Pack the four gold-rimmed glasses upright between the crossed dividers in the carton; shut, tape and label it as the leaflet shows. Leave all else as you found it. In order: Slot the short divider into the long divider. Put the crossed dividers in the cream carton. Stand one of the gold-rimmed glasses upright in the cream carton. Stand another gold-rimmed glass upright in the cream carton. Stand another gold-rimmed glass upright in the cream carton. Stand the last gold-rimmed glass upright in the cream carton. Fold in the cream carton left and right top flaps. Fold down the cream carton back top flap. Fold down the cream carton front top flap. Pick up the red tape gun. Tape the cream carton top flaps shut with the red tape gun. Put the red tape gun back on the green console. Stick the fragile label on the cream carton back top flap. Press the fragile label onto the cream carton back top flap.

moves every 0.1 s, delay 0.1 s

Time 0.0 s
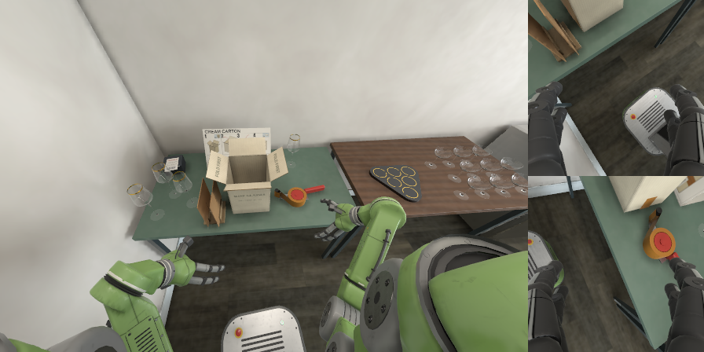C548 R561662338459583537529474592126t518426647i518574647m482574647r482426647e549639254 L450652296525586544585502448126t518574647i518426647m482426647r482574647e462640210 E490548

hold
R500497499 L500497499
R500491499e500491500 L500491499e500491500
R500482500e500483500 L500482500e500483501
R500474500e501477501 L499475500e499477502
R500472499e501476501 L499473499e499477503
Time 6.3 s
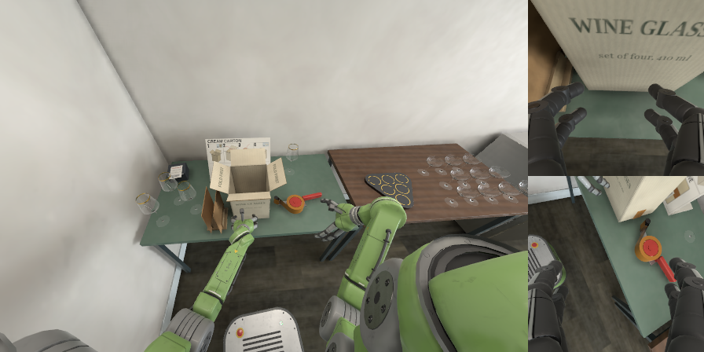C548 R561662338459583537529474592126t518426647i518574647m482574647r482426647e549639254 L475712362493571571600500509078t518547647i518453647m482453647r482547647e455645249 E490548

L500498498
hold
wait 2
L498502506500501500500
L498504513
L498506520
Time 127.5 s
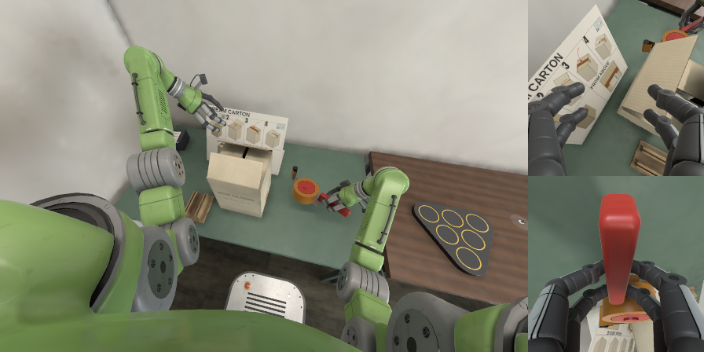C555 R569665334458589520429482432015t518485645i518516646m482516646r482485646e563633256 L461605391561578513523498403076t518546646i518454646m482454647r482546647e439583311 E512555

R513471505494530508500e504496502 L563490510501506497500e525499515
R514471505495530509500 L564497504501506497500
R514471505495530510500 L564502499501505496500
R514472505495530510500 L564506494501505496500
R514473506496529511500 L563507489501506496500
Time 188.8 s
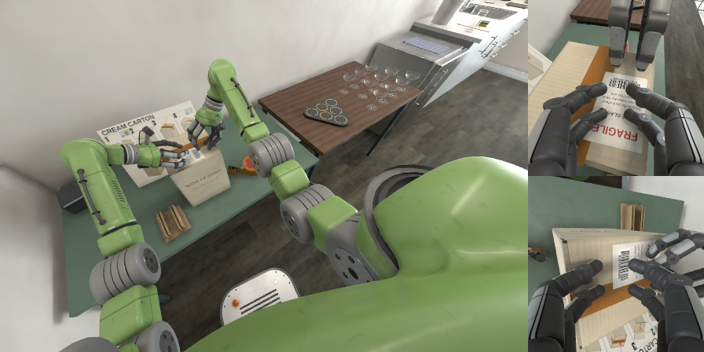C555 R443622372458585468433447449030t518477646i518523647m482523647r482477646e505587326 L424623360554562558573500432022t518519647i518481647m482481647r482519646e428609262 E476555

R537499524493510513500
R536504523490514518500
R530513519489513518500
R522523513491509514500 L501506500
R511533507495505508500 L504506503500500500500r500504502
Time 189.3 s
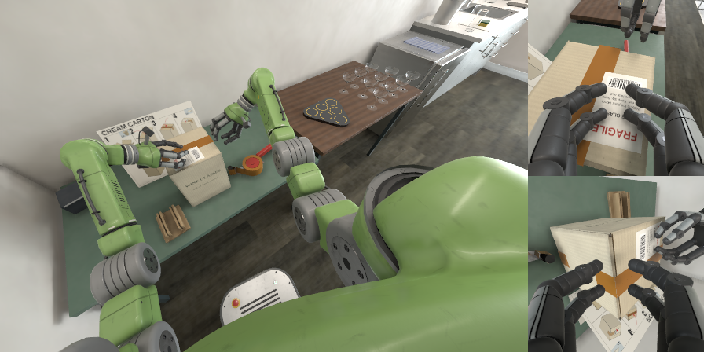C555 R458624383433566467441425470030t518477646i518523647m482523647r482477646e520593330 L424623360554562557573500432022t518519647i518481647m482481647r482518646e427609262 E476555

R503538502498502503500 L509506506
R497531498499501501500 L514506509
R496521496 L517506511r500505503
R497510497 L520506512
L519505512
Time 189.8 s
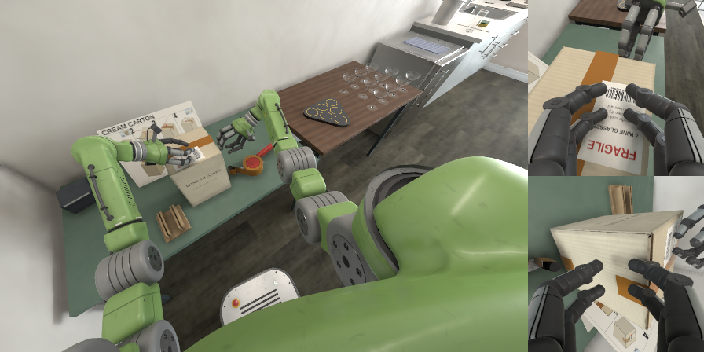C555 R459638383428561467444421475030t518477646i518523647m482523647r482477646e524601330 L429623364554562557573500432022t518519647i518481647m482482647r482519647e430609263 E476555

L519505512r500505502
L519505511r500506502
L519505511
L518505511m500499500r500508503
L517505510
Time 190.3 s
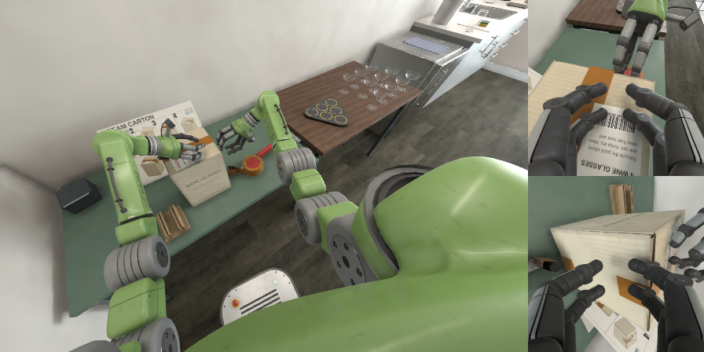C555 R459638383428561467444421475030t518477646i518523647m482523647r482477646e524602329 L438623370554562557573500432022t518519647i518481647m482482647r482517646e432609266 E476555

L514505508r500507502
L509505504
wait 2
Lr500507502
R501500500t500497500i500503500m500503500r500497500 L502503500t500502500i500498500m500498500r500510502
R507500503t500491500i500509500m500509500r500491500 L502498500t500508499i500492500m500492500r500517501
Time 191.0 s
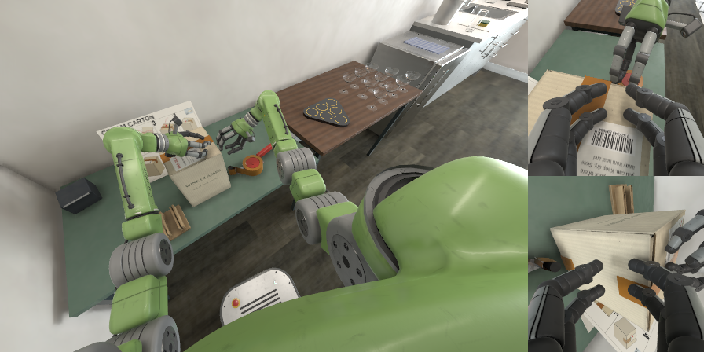C555 R459638383428561467444421475030t518477646i518523647m482523647r482477646e524602329 L442624373554562558573500432022t518519647i518481647m482481646r482518646e434609268 E476555

R514498508500501499500t500486500i500514500m500514500r500486500 L501490499t500513500i500487500m500487500r500524501
R522493513500506496500t500483500i500517500m500517500r500483500 L499477497499497501500t500516500i500483500m500483500r500529499
R527484515498514493500 L493467492497494502500t500517500i500482500m500482500r500516499
R527466511496523489500t500494500 L481466481496492502500r500505499
R522448507494529487500e508492485 L467470471495490502500m500493500r500497500e496490496
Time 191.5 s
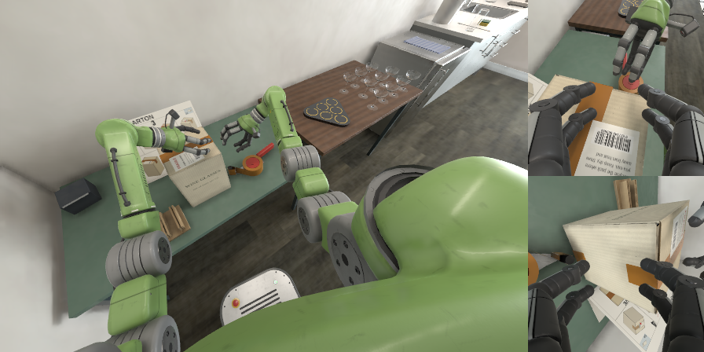C555 R466636388429565473438424481065t518459646i518540647m482540647r482460646e527600329 L441616371551564558576500435056t518537647i518464647m482464647r482546647e434605267 E476555

R513440499494530488500e502494492 L457479464495490503500e489492486
R506444494493528490500 L452487462495491503500
R502458494495521494500 L450495461496491502500
R501473497497513497500 L451498461496491502500
R501488499e500486497 L452501461495491503500e488504485
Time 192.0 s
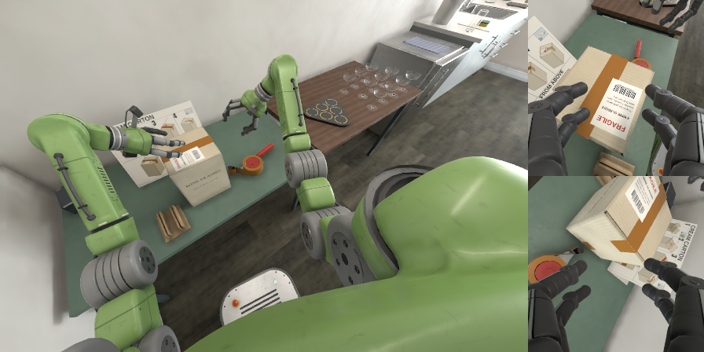C555 R474611390435576499426437521069t518457646i518543647m482543647r482458646e529597323 L420607355538570561586499448070t518543647i518457647m482457647r482544647e430602260 E476555

R501496499e500488497 L453502462495492503500e491505495
R501499498500500500500e500496499 L456503464496492503500
Re500501502 L462503468497492503500
L472501475497493502500
R500499499500500500500 L483499484498496501500
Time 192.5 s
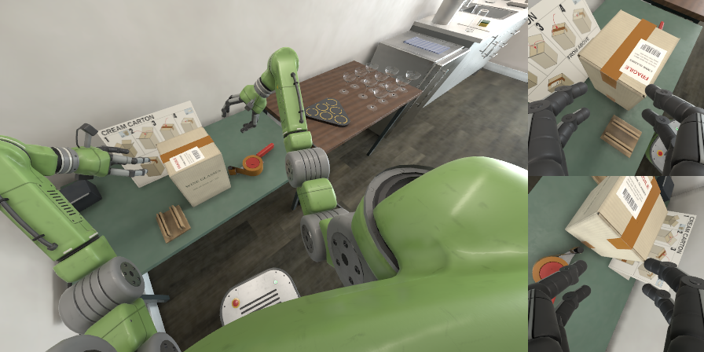C555 R474608390436577501426438526069t518457646i518543647m482543647r482458646e529593321 L395608336524576561593500463070t518543647i518457647m482457647r482543647e424603251 E476555

L492499492499498501500
hold
hold
hold
L501500499
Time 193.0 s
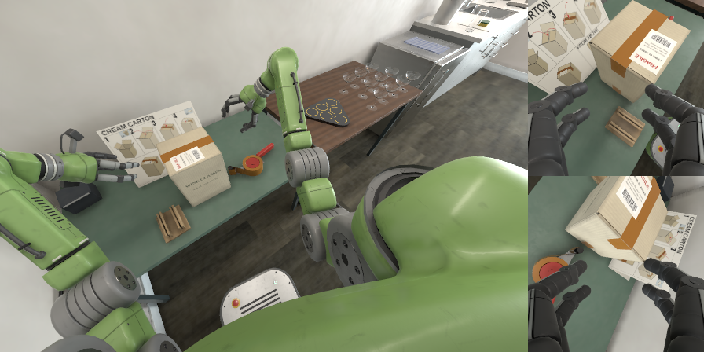C555 R474608390436577501426438526069t518457646i518543647m482543647r482458646e529593321 L392608333522577560594500466070t518543647i518457647m482457647r482543647e424603250 E476555

hold
hold
hold
hold
hold
